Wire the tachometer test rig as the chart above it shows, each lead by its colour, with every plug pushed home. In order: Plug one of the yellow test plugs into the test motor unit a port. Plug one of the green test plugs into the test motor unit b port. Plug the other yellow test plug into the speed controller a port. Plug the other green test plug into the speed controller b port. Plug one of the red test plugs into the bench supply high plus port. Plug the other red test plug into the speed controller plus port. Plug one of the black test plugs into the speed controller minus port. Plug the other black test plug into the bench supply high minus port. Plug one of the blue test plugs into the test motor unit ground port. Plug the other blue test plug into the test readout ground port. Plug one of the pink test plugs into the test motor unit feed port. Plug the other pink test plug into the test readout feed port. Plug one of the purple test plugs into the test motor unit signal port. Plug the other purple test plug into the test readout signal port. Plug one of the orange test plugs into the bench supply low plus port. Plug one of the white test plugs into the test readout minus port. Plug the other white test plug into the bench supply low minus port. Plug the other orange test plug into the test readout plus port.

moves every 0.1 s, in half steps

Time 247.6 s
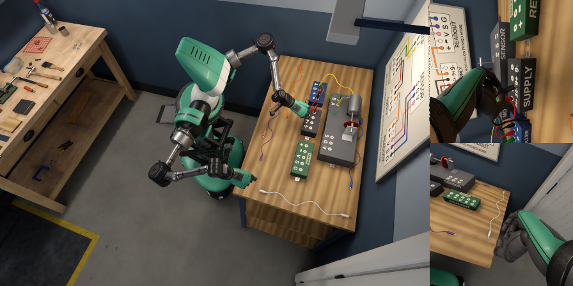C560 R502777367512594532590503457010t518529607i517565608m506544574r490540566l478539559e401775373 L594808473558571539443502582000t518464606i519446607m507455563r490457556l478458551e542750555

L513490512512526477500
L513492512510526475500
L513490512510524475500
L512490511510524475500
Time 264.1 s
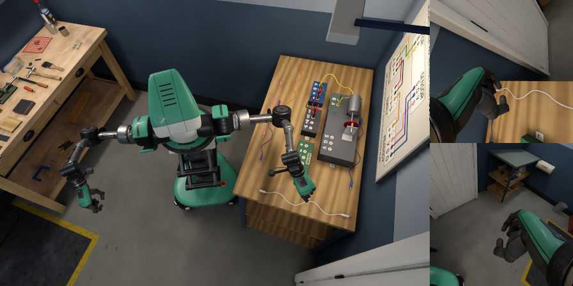C560 R334778341534594503500503400010t518529607i517565608m506544574r490540566l478539559e297775435 L569795352524597509468499595009t518471606i518436608m507457574r490460566l479461559e553779449

L588522539493470520500
L588522539491470519500e493526522
L587524541490468520500e493528520
L588524539489468519500
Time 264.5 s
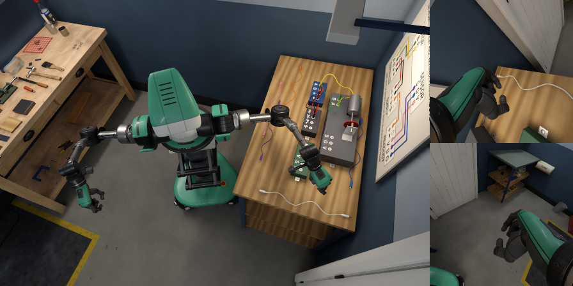C560 R334777341534594503500503400010t518529607i517565608m506544574r490540566l478539559e297775435 L587800361507600506448499585009t518471606i518436608m507457574r490460566l479461559e552784454

L588526539490470517500
L588524539488470516500
L587524541485470517500
L587524541484470515500
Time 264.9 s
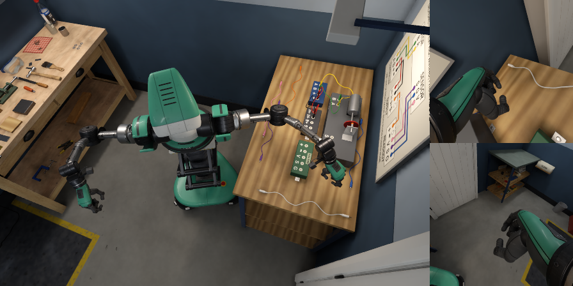C560 R334778341534594503500503400010t518529607i517565608m506544574r490540566l478539559e297775435 L605806369494600496431498572009t518471606i518436608m507457574r490460566l479461559e551786456

L587524541485470514500
L587524541485468514500
L586524538483468513500
L588524539482470511500
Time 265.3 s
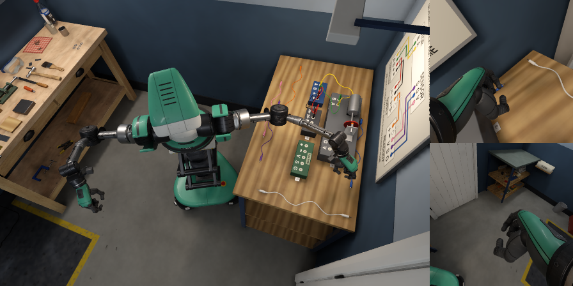C560 R334778341534594503500503400010t518529607i517565608m506544574r490540566l478539559e297775435 L623811377486597482416498555009t518471606i518436608m507457574r490460566l479461559e551786456

L585524540482470511500
L577526537483472510500
L566530531485476507500
L546528521490484503500
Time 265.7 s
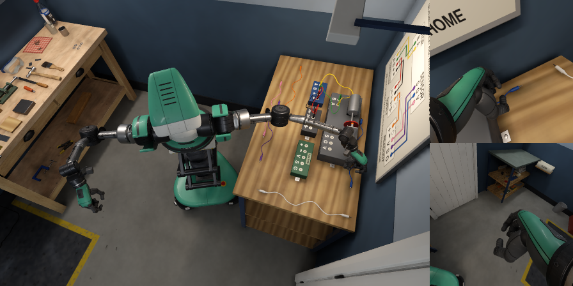C560 R334777341534594503500503400010t518529607i517565608m506544574r490540566l478539559e297775435 L638817384483593468408497539009t518471606i518436608m507457574r490460566l479461559e552783453

L526524512494490501500
L510514503
L503506500498498499500
L500500500
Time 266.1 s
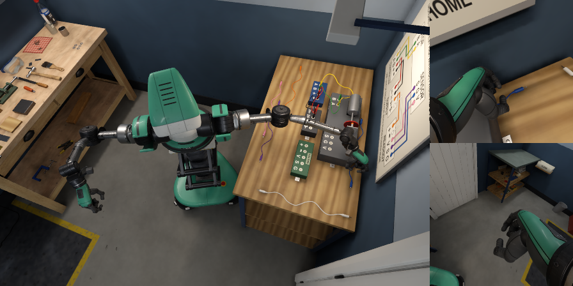C560 R334777341534594503500503400010t518529607i517565608m506544574r490540566l478539559e297775435 L640820385484593466407497536009t518471606i518436608m507457574r490460566l479461559e552783452

hold
hold
hold
L499510492504500498500
L499522482508500496500
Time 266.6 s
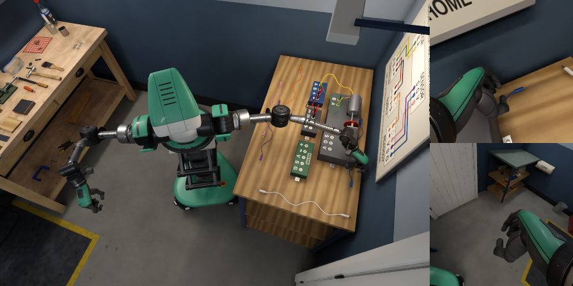C560 R334777341534594503500503400010t518529607i517565608m506544574r490540566l478539559e297775435 L640821384485593467407498536009t518471606i518436608m507457574r490460566l479461559e552783452

L497534473512500497500
L498544472515500496500
L497546470515500493500
L499544474512500494500
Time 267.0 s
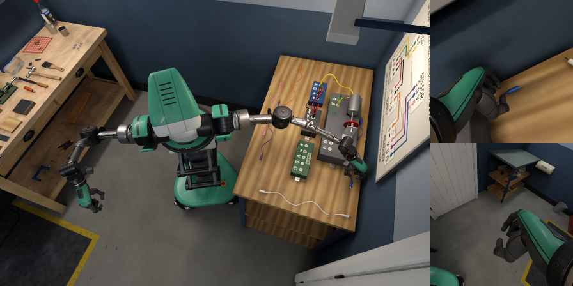C560 R334778341534594503500503400010t518529607i517565608m506544574r490540566l478539559e297775435 L640829379488596476407497536009t518471606i518436608m507457574r490460566l479461559e553779447

L499538482508500496500
L499532492
L500524497
L500516500
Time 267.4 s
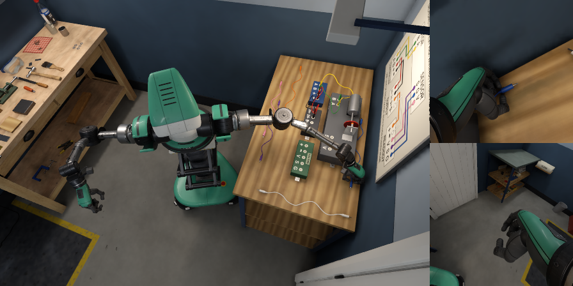C560 R334778341534594503500503400010t518529607i517565608m506544574r490540566l478539559e297775435 L640836376490597480407498535009t518471606i518437607m507457574r490460566l479461559e553777443

hold
L499506502502500501500
Lt499500501i499499501
hold
